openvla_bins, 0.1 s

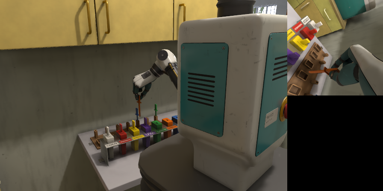R -22 9 1000, -22 77 60, -89 9 -45, 0, tips 15 38 124, 16 55 125, 7 45 63, -10 42 56, -22 42 51. Base. Camera 517, -3 -96 -28

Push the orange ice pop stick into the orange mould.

145 126 126 128 128 128 0 128 128 128 128 128 128 128 128 128 128 128 128 128 128 128 128 128 128
